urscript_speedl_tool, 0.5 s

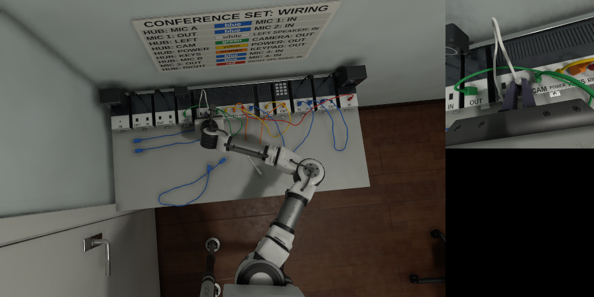R -62 1269 313, -6 80 59, 99 0 10, 10. Base. Camera 1319, 0 99 13, 100 0 0

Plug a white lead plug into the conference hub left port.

speedl(in_tool([0.000, 0.000, 0.000, 0.00, 0.00, 0.00]), a=5)
rq_move(201)
set_base([0.000, 0.000, 0.000])
